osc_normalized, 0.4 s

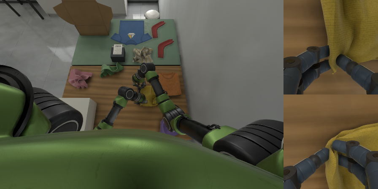R 466 82 50, -5 -9 -100, 20 -98 8, 2, tips 0 -8 145, 12 10 146, -12 12 146. L 333 58 50, 9 -3 -100, 4 -100 3, 3, tips 0 15 144, 12 -6 147, -12 -5 147. Base. Camera 88 9 871, 35 5 -93, 15 -99 0

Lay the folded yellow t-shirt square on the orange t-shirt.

[0.017, -0.081, 0.290, 0.049, 0.063, 0.041, 1.00, 0.000, 0.000, 0.000, 0.000, 0.000, 0.000, 0.000, 0.000, 0.000, 0.022, -0.063, 0.294, 0.099, -0.050, -0.095, 1.00, 0.000, 0.000, 0.000, 0.000, 0.000, 0.000, 0.000, 0.000, 0.000, 0.000, 0.000, 0.000]
